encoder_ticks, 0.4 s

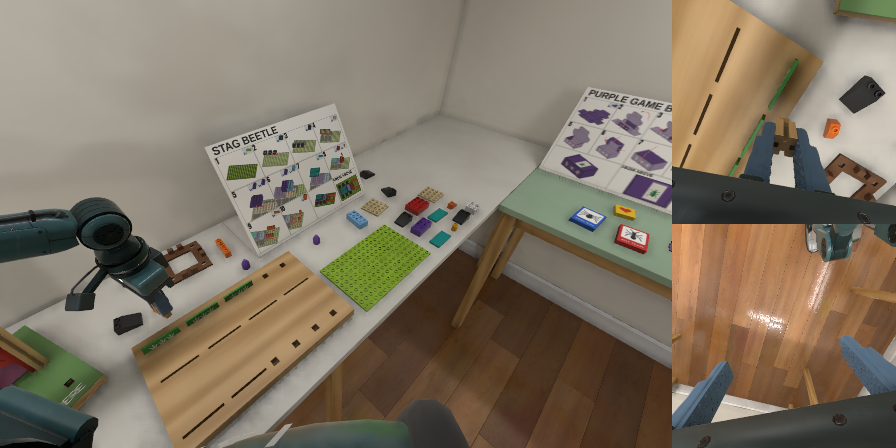R joints 38 111 -33 133 -73 83 -150, 271 -388 281, 1 1 -100, 0 100 1, 110. L joints 91 90 -114 115 79 -69 13, 327 432 98, 1 0 -100, 24 97 0, 19. Torso joints 408. Base. Camera 110 23 584, 72 20 -66, 27 -96 0
2483,3314,1677,3564,1220,2997,339,110,3084,3077,750,3358,2952,1268,2193,19,408,0,0,2048

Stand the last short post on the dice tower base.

2484,3314,1680,3563,1223,3001,339,110,3119,3335,715,3391,2922,1249,2042,0,407,0,0,2048
